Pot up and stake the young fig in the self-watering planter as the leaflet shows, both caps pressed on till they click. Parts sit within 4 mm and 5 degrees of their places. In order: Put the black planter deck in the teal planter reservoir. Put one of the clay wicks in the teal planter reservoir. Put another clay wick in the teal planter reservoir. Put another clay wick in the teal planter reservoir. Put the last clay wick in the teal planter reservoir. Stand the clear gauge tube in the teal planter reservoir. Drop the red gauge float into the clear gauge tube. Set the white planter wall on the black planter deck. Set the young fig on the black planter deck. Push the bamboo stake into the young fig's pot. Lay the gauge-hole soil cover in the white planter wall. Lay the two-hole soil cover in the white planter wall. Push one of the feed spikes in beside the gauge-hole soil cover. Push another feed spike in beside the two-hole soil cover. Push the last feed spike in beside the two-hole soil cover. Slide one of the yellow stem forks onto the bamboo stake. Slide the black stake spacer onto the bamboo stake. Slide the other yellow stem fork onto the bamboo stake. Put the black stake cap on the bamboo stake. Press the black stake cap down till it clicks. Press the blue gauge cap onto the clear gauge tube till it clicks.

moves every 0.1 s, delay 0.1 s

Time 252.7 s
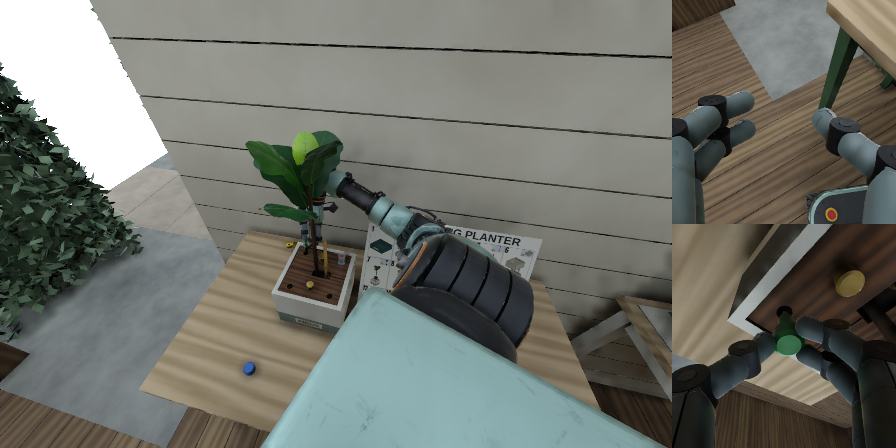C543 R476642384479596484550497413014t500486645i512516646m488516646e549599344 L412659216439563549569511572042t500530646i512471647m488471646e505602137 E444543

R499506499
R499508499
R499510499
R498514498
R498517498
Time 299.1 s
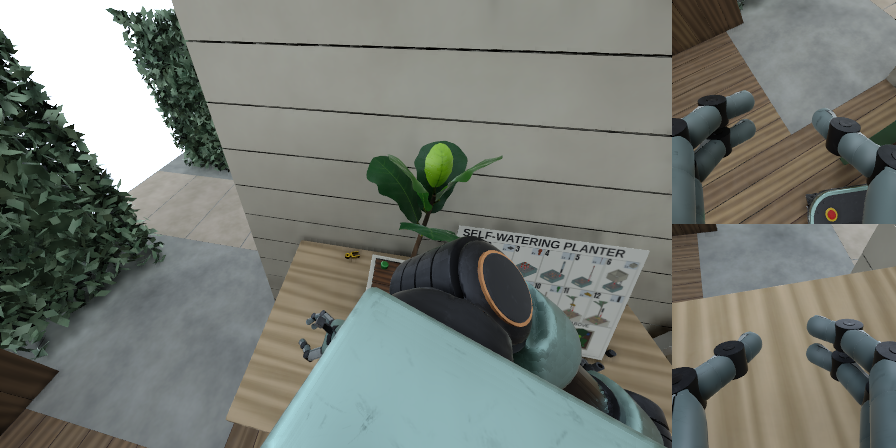C543 R481659316432563538541490590032t500475646i512525646m488524646e589601260 L412659216439563549569511572042t500530646i512471647m488471646e505602136 E444543

hold
hold
hold
hold
R495505506499499496500t500501500i500501501
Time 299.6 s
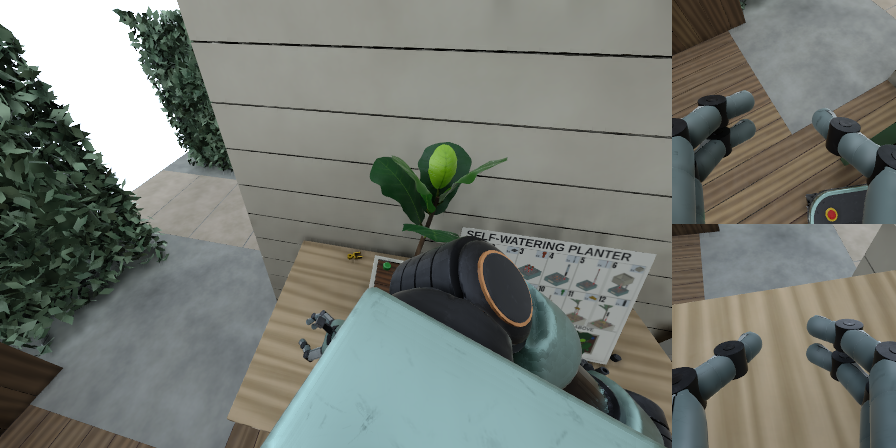C543 R481659317432562538541489590032t500475646i512525646m488524646e589601261 L412659216439563549569511572042t500530646i512471647m488471646e505602137 E444543

R490509512499498492500t500501500i500499501m500499500
R486513517500497489500t500500499
R485516520500496487500t500499500
R486519522501495485500
R488521524502494483500
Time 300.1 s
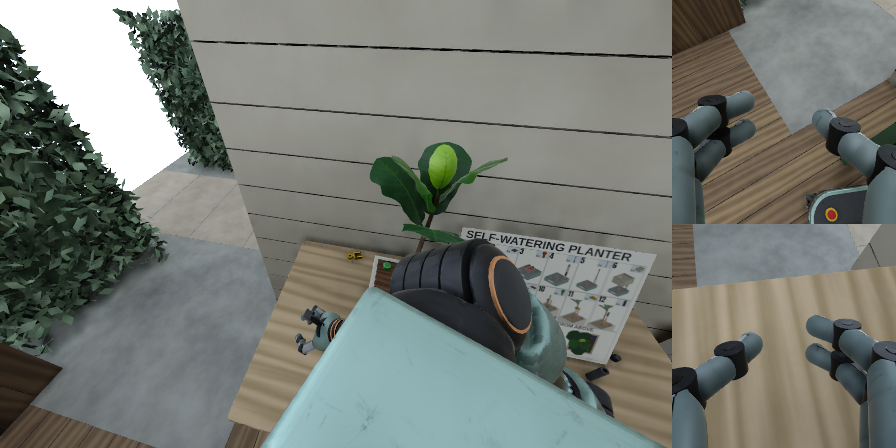C543 R477664323440572535536484592031t500475645i512524647m488524646e582611268 L412659216439563549569511572042t500530646i512471647m488471646e505602137 E444543

R492522523503495482500
R496522521504495482500t500501500
R500522520504496482500
R505520520504497482500
R509519521504497481500
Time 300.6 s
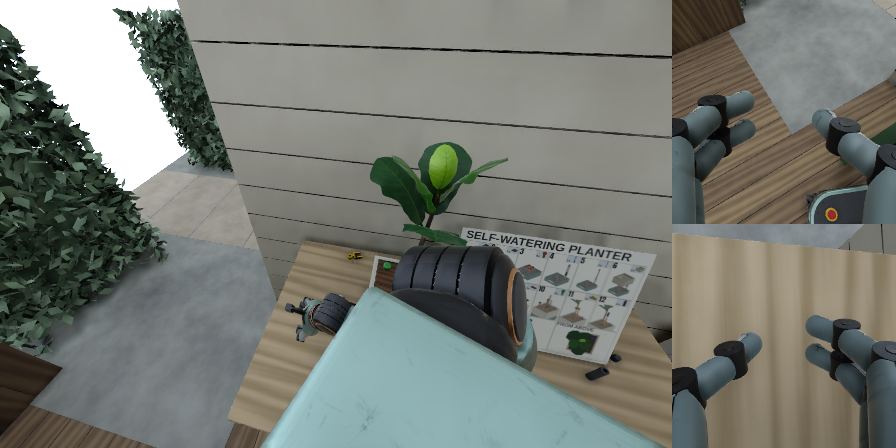C543 R474675334461585535520470593031t500475646i512524647m488523646e566624276 L412659216439563549569511572042t500530646i512471647m488471646e505602137 E444543

R513518522503497481500
R516516524502498481500
R519514527502499481500
R522512531501500481500
R524509535500500481500
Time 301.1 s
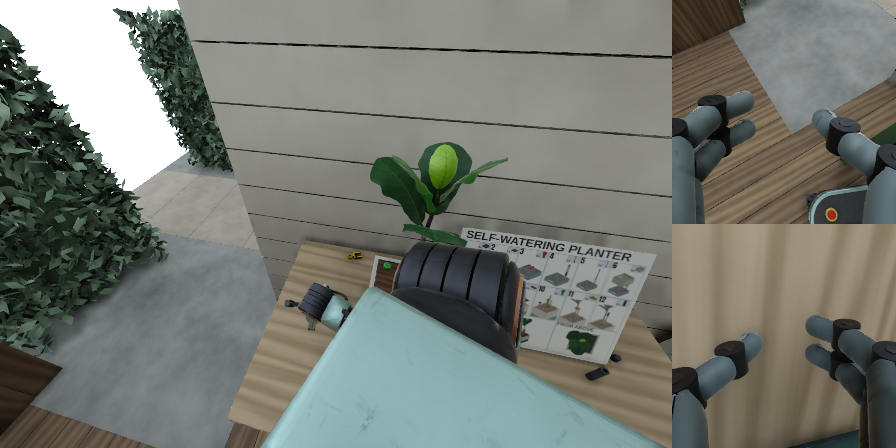C543 R482684347490592539504462592031t500476646i512524647m488523646e556628284 L412659216439563549569511572042t500530646i512471647m488471646e505602137 E444543

R526506541499500482500
R526504544498500482500
R524501546497501483500
R523498549496501484500
R521496549496500486500
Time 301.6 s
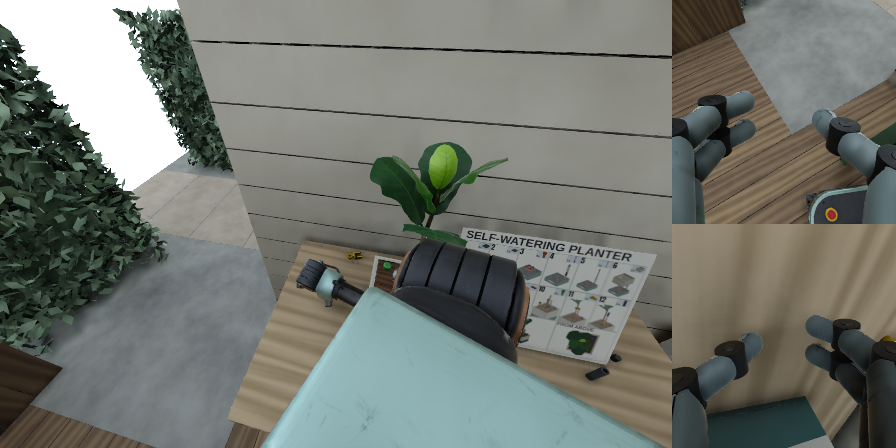C543 R495687368520591536492465593031t500476646i512524647m488523646e550627304 L412659216439563549569511572042t500530646i512471647m488471646e505602137 E444543

R520495551496500488500
R517495549496501490500
R516494549496501490500
R513496544496500491500
R511497539496500493500
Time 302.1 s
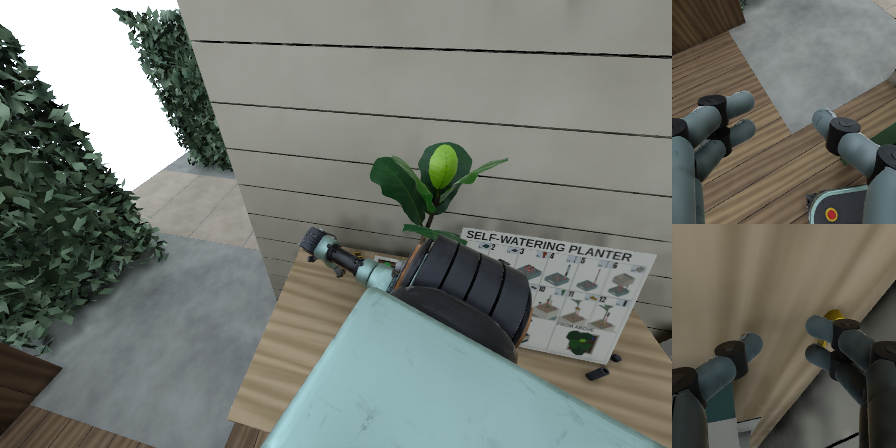C543 R506684393540587529487475596031t500476646i512524647m488523646e539620323 L412659216439563549569511572042t500530646i512471647m488471646e505602137 E444543

R509500530497500496500
R508502525499500497500
R508508515500500498500
R507512507
R505509502
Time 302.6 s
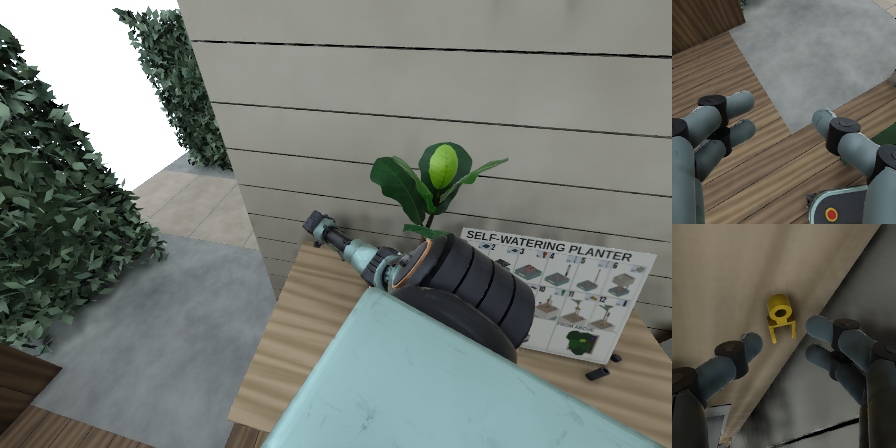C543 R511684409547585524485481597031t500476646i512524647m488523646e528615333 L412659216439563549569511572042t500530646i512471647m488471646e505602137 E444543

R502504500
hold
hold
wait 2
R500500499
hold
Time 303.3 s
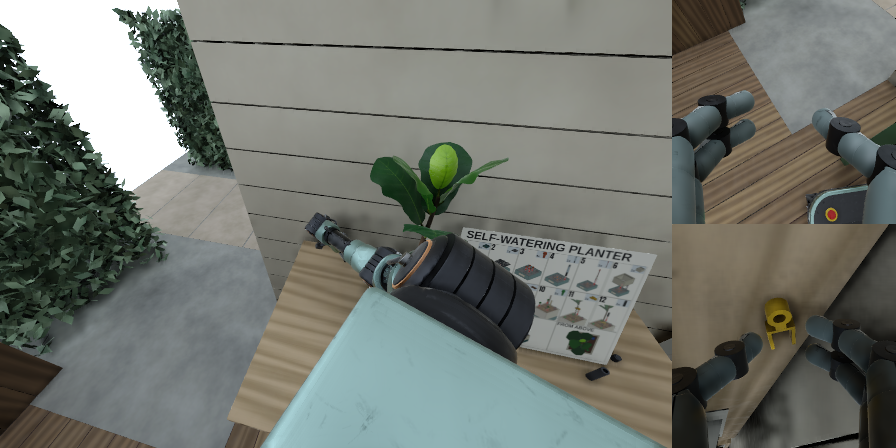C543 R512687409547585524485480597031t500476646i512524647m488523646e528615333 L412659216439563549569511572042t500530646i512471647m488471646e505602137 E444543

hold
hold
R502508499499499500500
R503515499499498500500
R504517501
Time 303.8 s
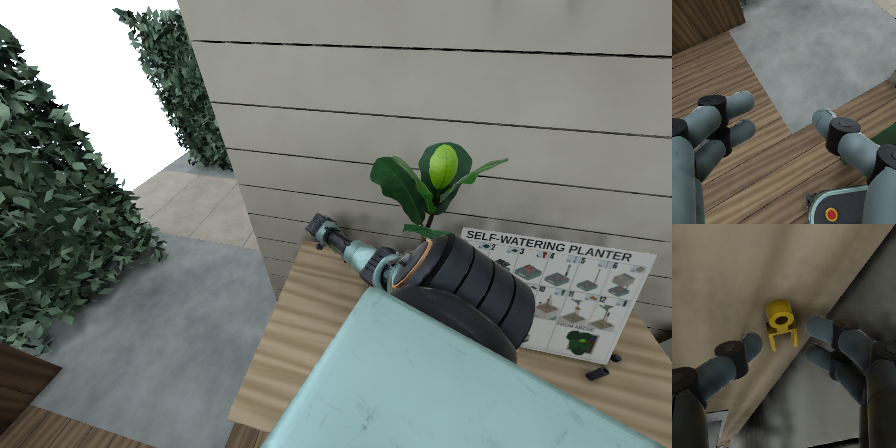C543 R513688409547585524484481597031t500476646i512524647m488523646e528615333 L412659216439563549569511572042t500530646i512471647m488471646e505602137 E444543

R505514502
R504508501
hold
Rt500499500
hold
hold
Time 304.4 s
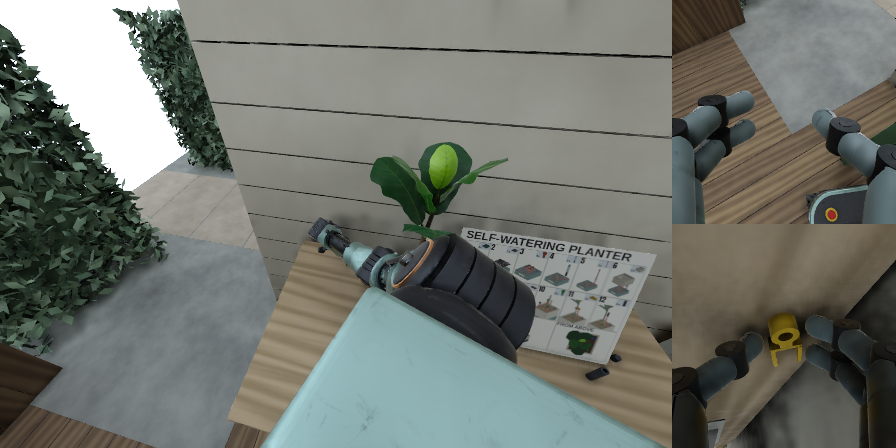C543 R514693410547585524483481597030t500476645i512524647m488523646e526615333 L412659216439563549569511572042t500530646i512471647m488471646e505602137 E444543

R501501500
R501500500
Rt500498501
R500500500
Rt500499500
hold
Rt500508500i500493500
Rt500506501i500495501
Rt500507501i500495501
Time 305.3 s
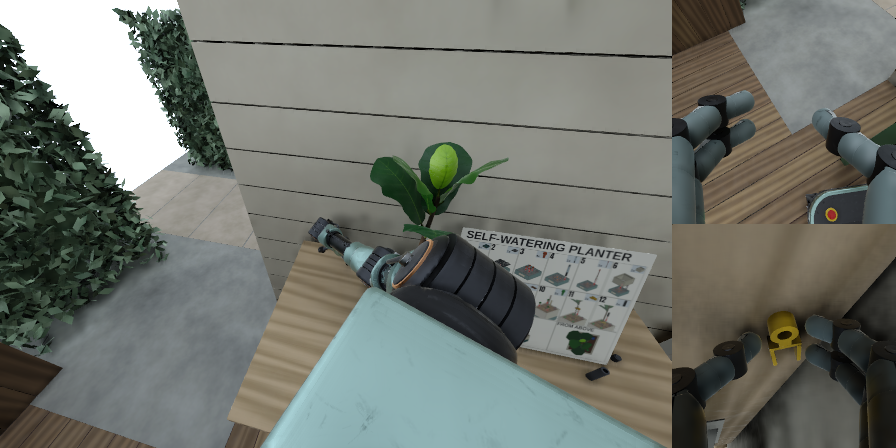C543 R514692410547585525483481597030t500476646i512522647m488523646e526615333 L412659216439563549569511572042t500530646i512471647m488471646e505602137 E444543

Rt500508500i500494500
Rt500509499i500493499
Rt500506499i500492499
Rt500509498i500492498
Rt500511497
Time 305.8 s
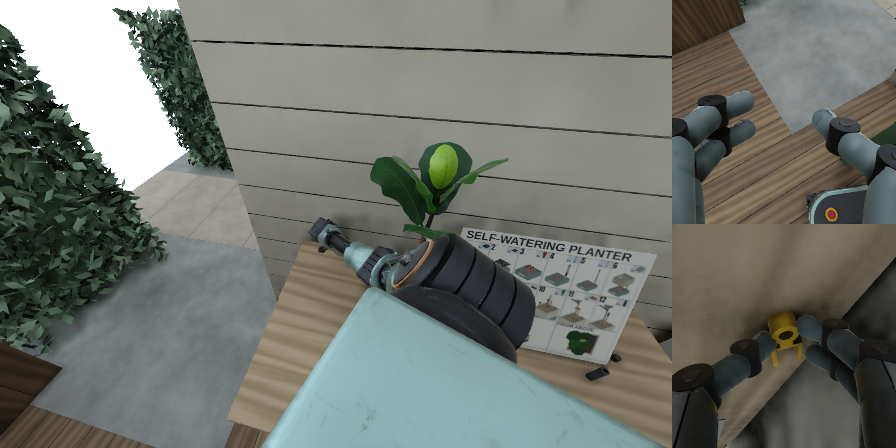C543 R514692410547585525483481597017t500486646i512517648m488523646e526615333 L412659216439563549569511572042t500530646i512471647m488471646e505602137 E444543

Rt500511497
Rt500512495
Rt500512495
hold
hold
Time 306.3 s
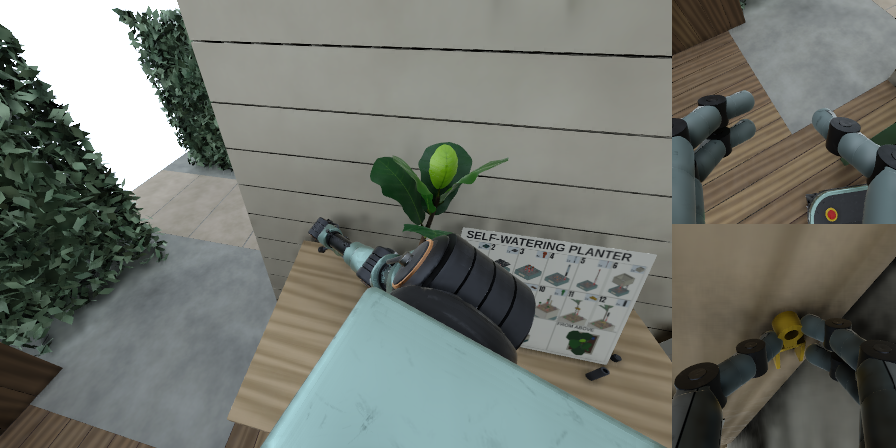C543 R514692410547585525483481597014t500491645i512520649m488523646e526615333 L412659216439563549569511572042t500530646i512471647m488471646e505602137 E444543

R500495500
R500490500
R499488500500499500500
R498490500500497500500
R496495499500493500500
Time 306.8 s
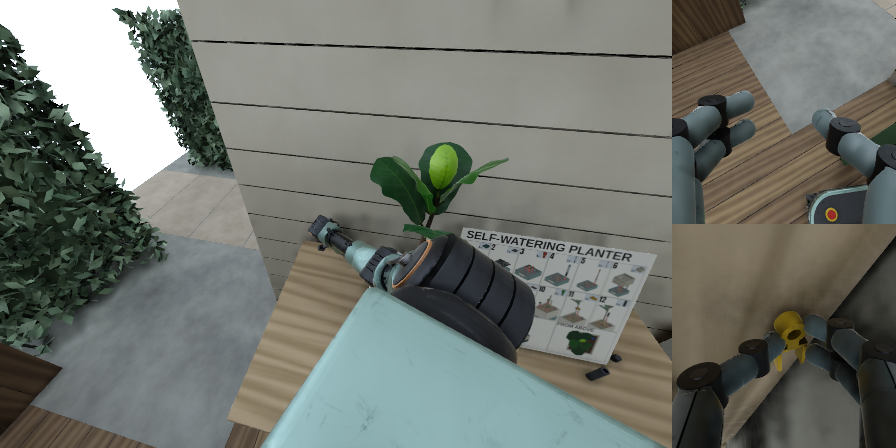C543 R514689410547585525483481597013t500492645i512521650m488523646e529615333 L412659216439563549569511572042t500530646i512471647m488471646e505602137 E444543

R494500497500490500500
R491502493501487500500
R488502489501484500500
R486502484501482500500
R485502480500481501500
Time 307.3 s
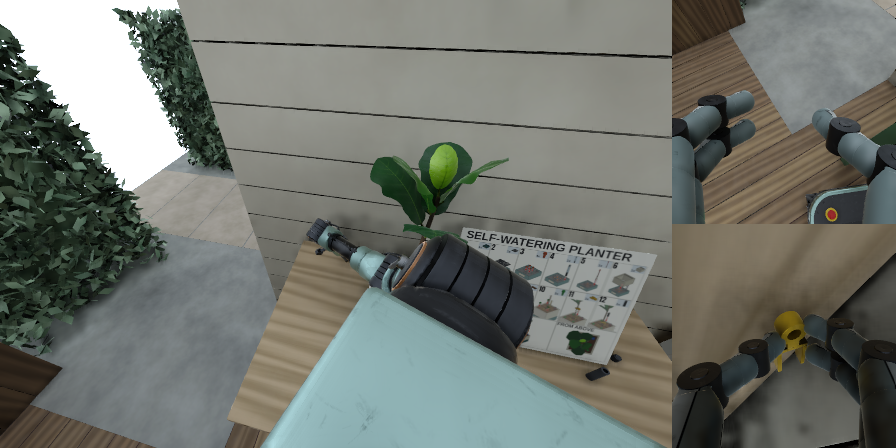C543 R510688408541585534464480591013t500492645i512521650m488523646e534618328 L412659216439563549569511572042t500530646i512471647m488471646e505602137 E444543

R484502476500481501500
R483500474500481501500
R483500472500481500500
R484499470501481500500
R484499468501481501500
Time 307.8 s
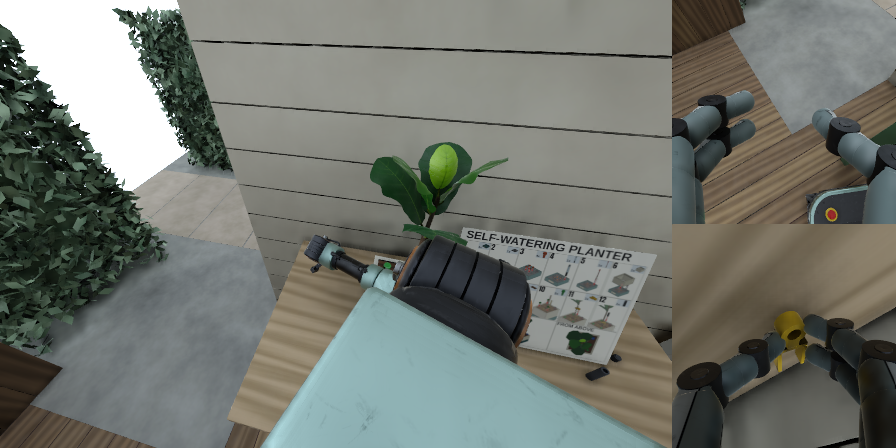C543 R501688396526585546435480574013t500492645i512521650m488523646e545622318 L412659216439563549569511572042t500530646i512471647m488471646e505602137 E444543

R484498467500481501500
R484497467500481501500
R484497466500481501500
R484497465500481500500
R485496464500481500500
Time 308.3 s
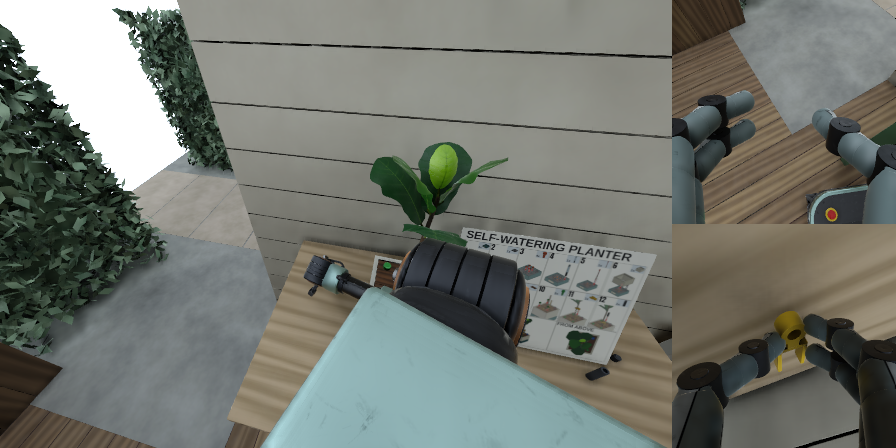C543 R492686379507585553414478547013t500492645i512521650m488523646e554625305 L412659216439563549569511572042t500530646i512471647m488471646e505602137 E444543

R485495464500481501500
R486495464500480501500
R486495464500480501500
R487495464500480501500
R488494464500481501500
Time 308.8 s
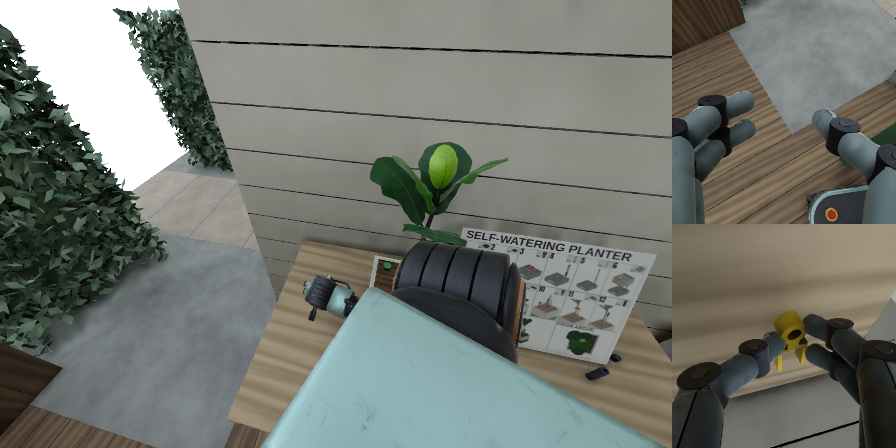C543 R484683360488585552404477515013t500492645i512521650m488523646e560626291 L412659216439563549569511572042t500530646i512471647m488471646e505602137 E444543

R488494465499481501500
R489494467499481501500
R490494468500481501500
R491493468500481501500
R491493468499480501500
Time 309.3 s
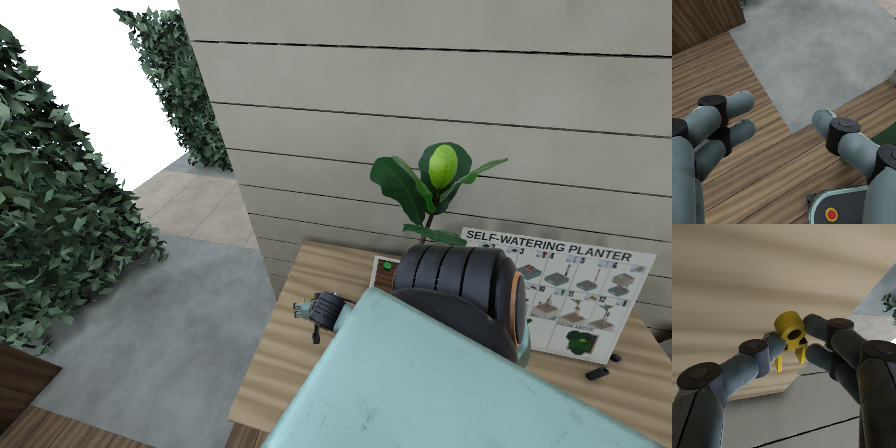C543 R478679342470584544405476481013t500492645i512521650m488523646e564624277 L412659216439563549569511572042t500530646i512471647m488471646e505602137 E444543

R492493469499480501500
R493493471499481500500
R494492472499481500500
R495492474499481501500
R496492475499481501500
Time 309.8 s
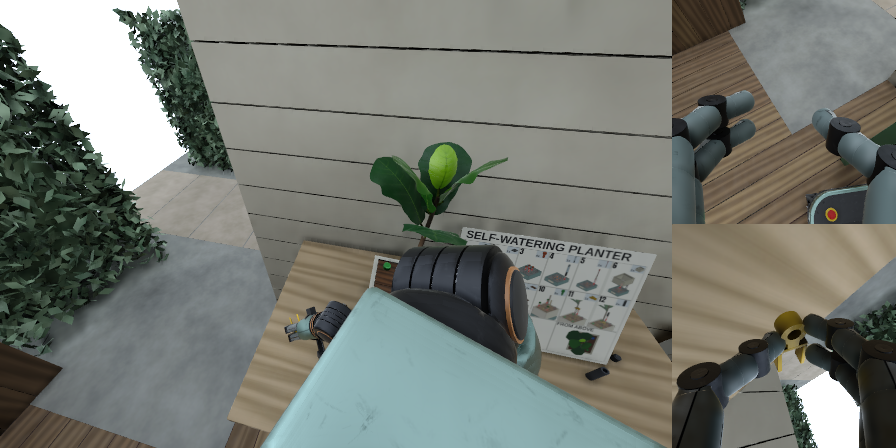C543 R473675325456585530417475449013t500492645i512521650m488523646e567622268 L412659216439563549569511572042t500530646i512471647m488471646e505602137 E444543

R497493476499480501500
R497492477499480501500
R499492479499481500500
R499492481499481500500
R500492483499481500500
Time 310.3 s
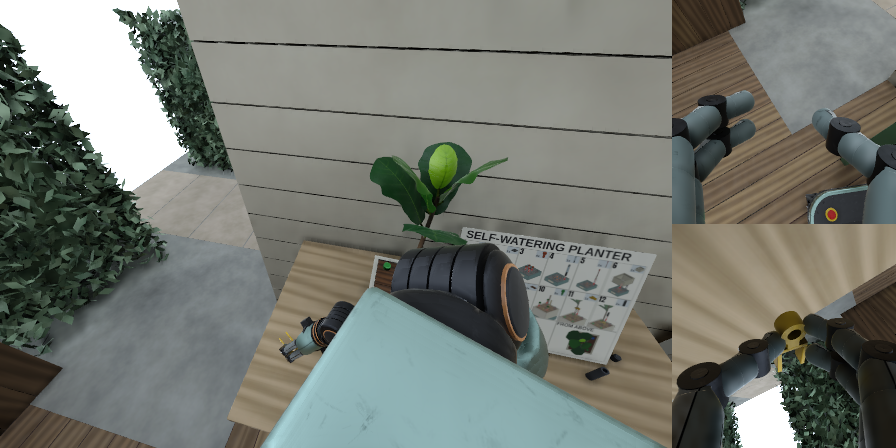C543 R472670313447584512440473424013t500492645i512521650m488523646e571619267 L412659216439563549569511572042t500530646i512471647m488471646e505602137 E444543

R501492484499480501500
R502492485499480500500
R503492487499480500500
R503492489499481500500
R504493490499481500500
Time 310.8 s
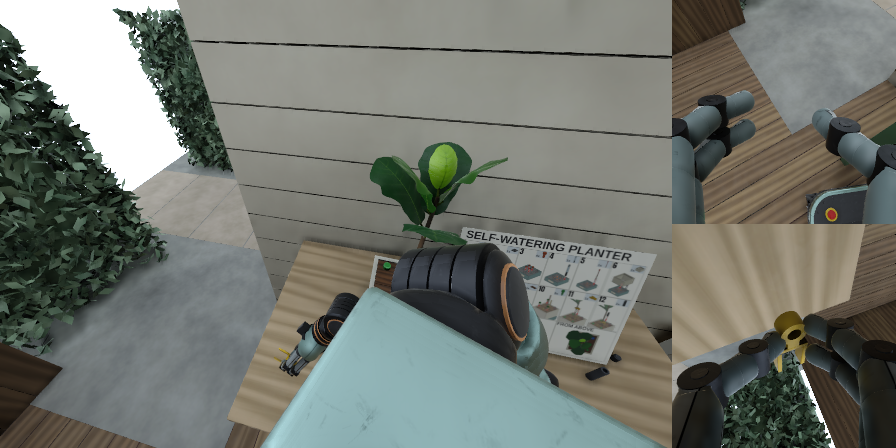C543 R472665304447584492470473409013t500492645i512522650m488523646e576617276 L412659216439563549569511572042t500530646i512471647m488471646e505602137 E444543

R504492491499480500500
R505492493499481500500
R506493495499481500500
R507493496499480500500
R507493497499480500500
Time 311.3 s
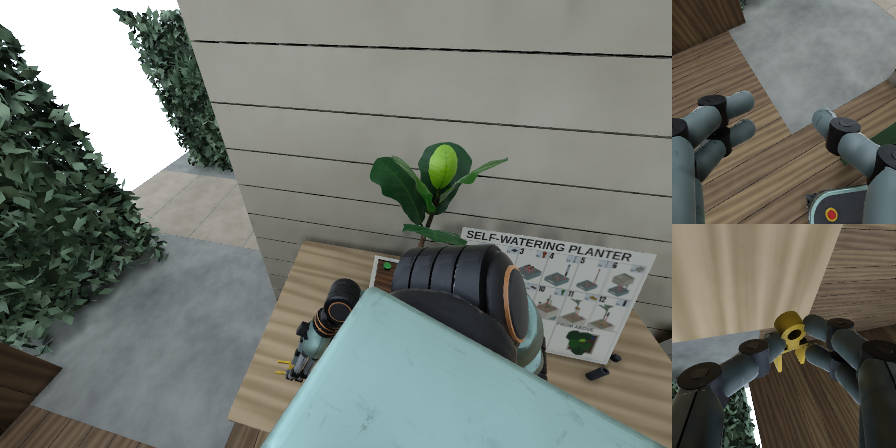C543 R475661299453584473503471404013t500492645i512522650m488523646e578615291 L412659216439563549569511572042t500530646i512471647m488471646e505602137 E444543

R507493498499481499500
R507493499499481499500
R508493500499481500500
R509494501499481500500
R509494502499481499500
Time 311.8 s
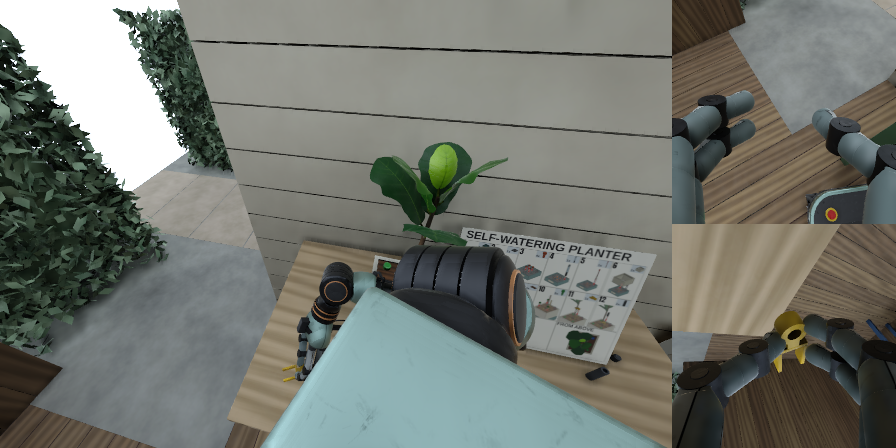C543 R480656298466584458535470412013t500493645i512522650m488523646e577612306 L412659216439563549569511572042t500530646i512471647m488471646e505602137 E444543

R508494503499481499500
R508494503499481499500
R508495503499481499500
R508496503500483499500
R507497503500486500500
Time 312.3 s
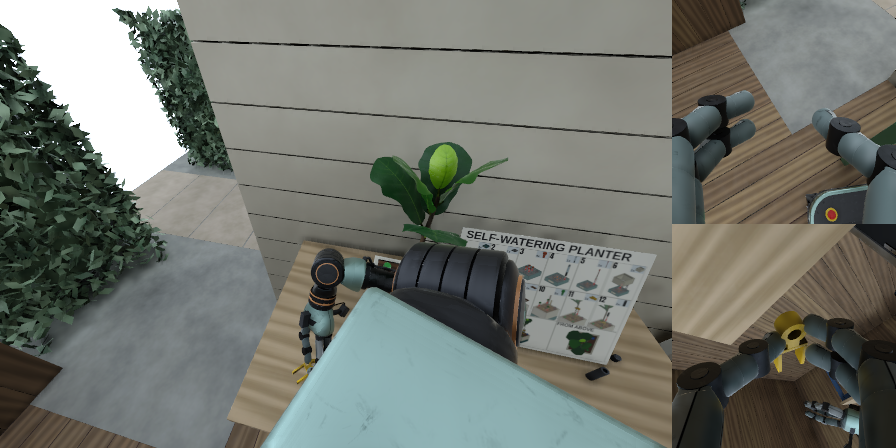C543 R485653299483583447563468429013t500493645i512522650m488523646e571614312 L412659216439563549569511572042t500530646i512471647m488471646e505602137 E444543

R505498502500489500500
R504498502500491499500
R502499501500495499500
R501501500500498500500
R500501500
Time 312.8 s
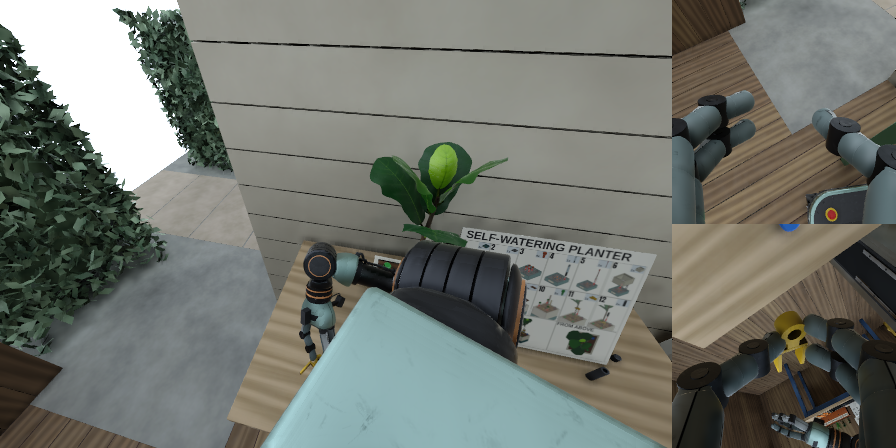C543 R487651300494583445575467442013t500493645i512522650m488523646e566616313 L412659216439563549569511572042t500530646i512471647m488471646e505602137 E444543

hold
hold
B494498496
B483495489
B470491481
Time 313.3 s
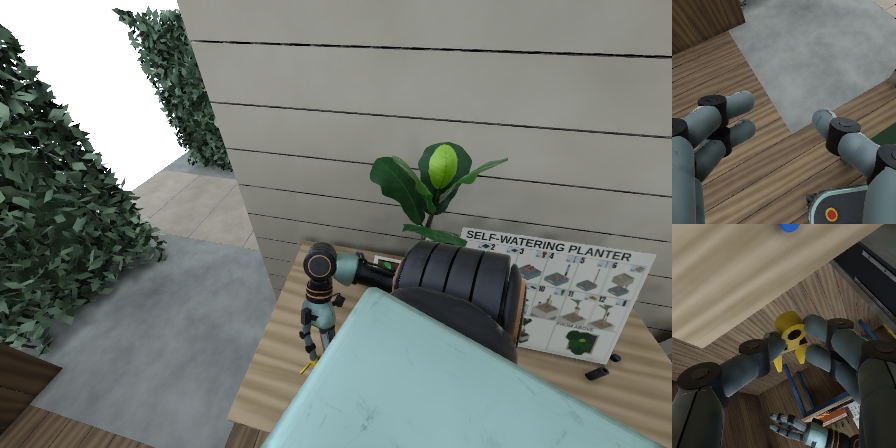C543 R488651300494583445575468443013t500493645i512522650m488523646e567616313 L413659216439563549569511572042t500530646i512471647m488471646e506602137 E444543

B459488474
B450485468
B443484463
B438483459
B435482457
